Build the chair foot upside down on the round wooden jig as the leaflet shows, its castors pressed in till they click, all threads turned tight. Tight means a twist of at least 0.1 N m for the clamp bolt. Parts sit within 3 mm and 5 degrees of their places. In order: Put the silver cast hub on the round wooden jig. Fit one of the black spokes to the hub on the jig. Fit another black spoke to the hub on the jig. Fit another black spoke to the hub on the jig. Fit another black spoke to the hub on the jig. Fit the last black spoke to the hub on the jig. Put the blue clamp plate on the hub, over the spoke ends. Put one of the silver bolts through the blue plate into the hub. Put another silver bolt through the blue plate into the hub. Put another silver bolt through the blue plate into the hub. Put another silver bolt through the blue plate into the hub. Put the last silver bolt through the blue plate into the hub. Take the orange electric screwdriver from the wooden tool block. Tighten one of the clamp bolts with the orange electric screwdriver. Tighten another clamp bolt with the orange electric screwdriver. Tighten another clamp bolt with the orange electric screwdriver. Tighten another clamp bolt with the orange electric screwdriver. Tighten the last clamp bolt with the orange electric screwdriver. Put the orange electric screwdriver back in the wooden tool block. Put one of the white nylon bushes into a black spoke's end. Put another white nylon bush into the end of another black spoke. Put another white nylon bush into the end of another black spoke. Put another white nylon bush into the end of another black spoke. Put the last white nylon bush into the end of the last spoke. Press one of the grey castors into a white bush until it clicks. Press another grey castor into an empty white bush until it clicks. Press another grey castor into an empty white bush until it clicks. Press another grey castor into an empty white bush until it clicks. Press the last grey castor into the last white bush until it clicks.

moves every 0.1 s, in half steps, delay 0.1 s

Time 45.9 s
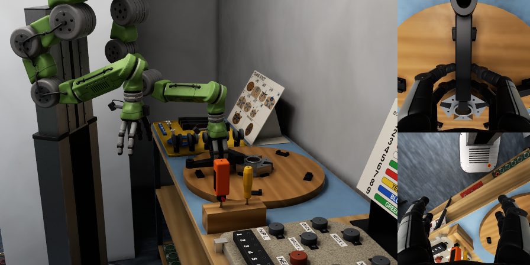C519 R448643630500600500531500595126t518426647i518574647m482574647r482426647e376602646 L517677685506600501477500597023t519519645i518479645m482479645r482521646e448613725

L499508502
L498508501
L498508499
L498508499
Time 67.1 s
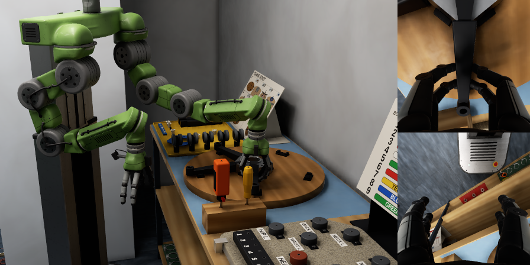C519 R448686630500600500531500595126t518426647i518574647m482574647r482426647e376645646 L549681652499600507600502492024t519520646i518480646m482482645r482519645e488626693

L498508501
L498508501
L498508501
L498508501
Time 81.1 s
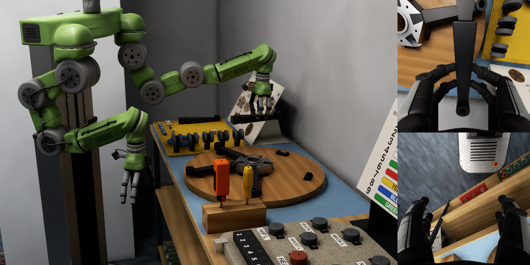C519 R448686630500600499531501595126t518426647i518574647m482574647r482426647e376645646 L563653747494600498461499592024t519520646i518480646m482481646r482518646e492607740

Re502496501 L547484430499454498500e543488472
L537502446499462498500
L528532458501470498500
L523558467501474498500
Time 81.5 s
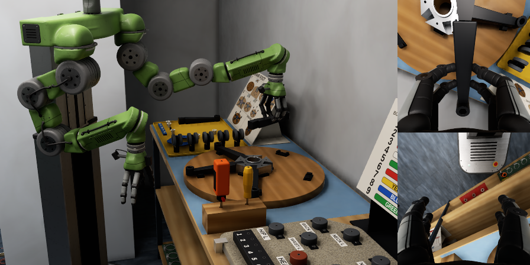C519 R448686630500600500531501595126t518426647i518574647m482574647r482426647e376644646 L574651731495600496433500575024t519520646i518480646m482481646r482518646e501604734

L516578477499482498500
L509582488499490496500
L503572497501494498500
L500552500
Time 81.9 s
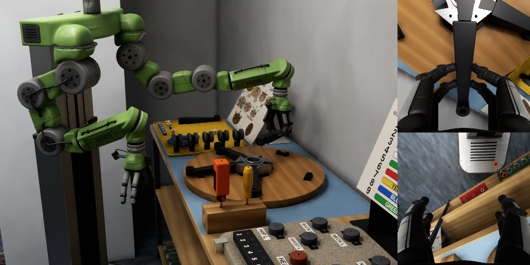C519 R448686630500600500531501595126t518426647i518574647m482574647r482426647e376644646 L578667725496600495424500565024t519520646i518480646m482481646r482518646e503611731

L498524501
L496506501
hold
L498498499
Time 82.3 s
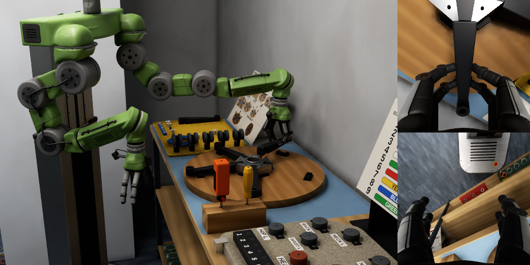C519 R448686630500600500531501595126t518426647i518574647m482574647r482426647e376644646 L578674725496600496423500564024t519520646i518480646m482481646r482518646e503615731

hold
hold
L497498497501500498500
L497500495501502496500
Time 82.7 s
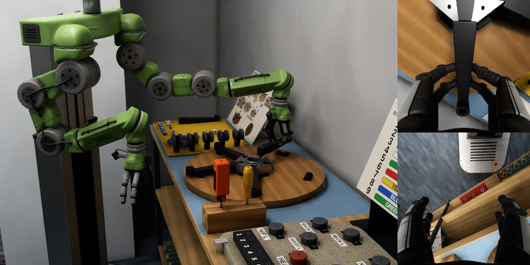C519 R448686630500600500531501595126t518426647i518574647m482574647r482426647e376644646 L578674725496600496423500564024t519520646i518480646m482481646r482518646e503615731

L497504497
L498506499
L498508499
L498508499
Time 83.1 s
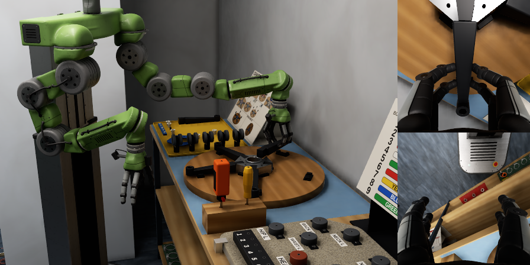C519 R448686630500600500531501595126t518426647i518574647m482574647r482426647e376644646 L578676725498600496424501564024t519520646i518480646m482481646r482518646e502617731

L496508499
L496508499
L496508499i500542476r500460475
L496510499
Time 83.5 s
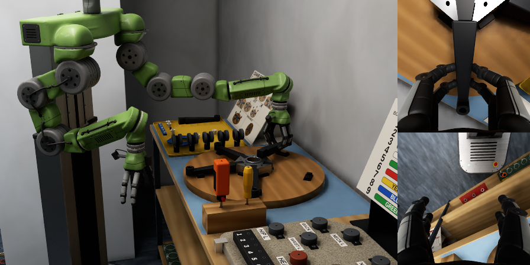C519 R448686630500600500531501595126t518426647i518574647m482574647r482426647e376644646 L578678725498600496424501564024t519519646i518480646m482481646r482518646e502618731

L498512499
L498516499
L498494499
L496490499502500499500
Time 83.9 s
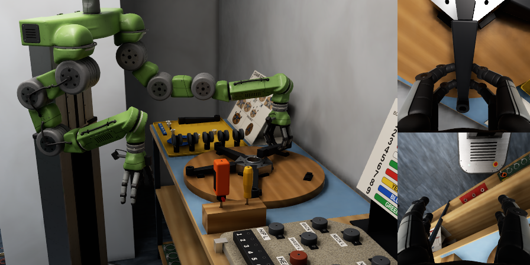C519 R448686630500600500531501595126t518426647i518574647m482574647r482426647e376644646 L578679725497600495424501564023t519519645i518480646m482481646r482518646e503618731

hold
hold
hold
L498500499
L498494499
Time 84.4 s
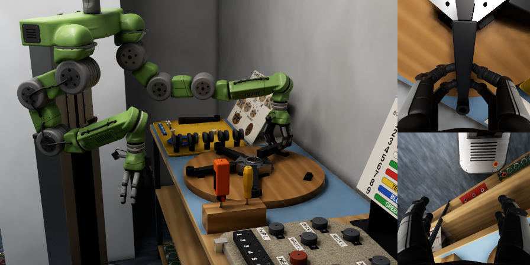C519 R448686630500600500531501595126t518426647i518574647m482574647r482426647e376644646 L578678725497600495424501564024t519519646i518479646m482481646r482518646e503618731

L498482499
L498478499
L498484499
hold
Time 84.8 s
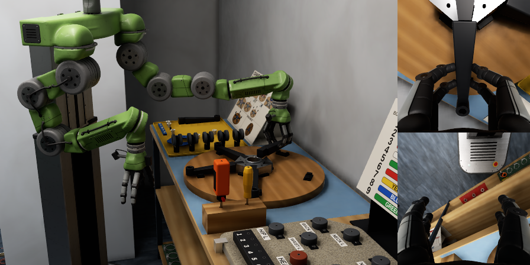C519 R448686630500600500531501595126t518426647i518574647m482574647r482426647e376645646 L578676725497600496424501564024t519519646i518479646m482481646r482518646e502617731

hold
hold
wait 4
L497498503
L496500507499498502500
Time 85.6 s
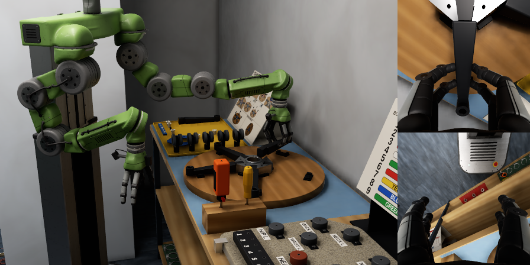C519 R448686630500600500531501595126t518426647i518574647m482574647r482426647e376644646 L578675725498600496424501565024t519519646i518479646m482481646r482518646e502617731

L496504507
L497506503
L498508501
L498508499
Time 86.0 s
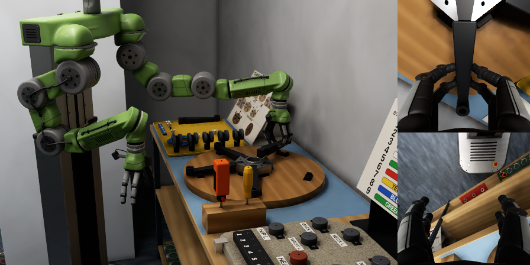C519 R448686630500600500531501595126t518426647i518574647m482574647r482426647e376644646 L578677726497600496423500564024t519519646i518479646m482481646r482518646e503617732

L496508499
L496506499
L498508499
L498508499t500471486
